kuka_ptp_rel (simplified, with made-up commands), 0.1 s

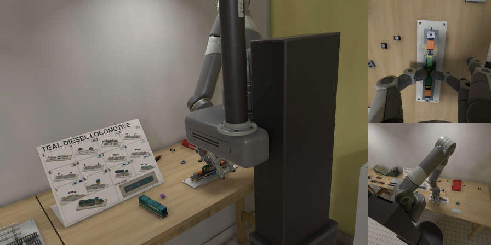R joints 40 54 29 137 -124 39 -102, 396 -97 55, 7 -17 -98, -99 -9 -6, 7, tips 0 -18 159, 30 96 176, 0 13 160, -30 94 176. Torso joints 962. Base. Camera -531 580 596, 82 -50 -29, -54 -84 -9

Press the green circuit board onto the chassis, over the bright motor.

PTP_REL {A1 -0.10, A2 0.54, A3 -0.12, A4 -0.05, A5 -1.20, A6 0.51, A7 0.82}
GRIP(0.0)
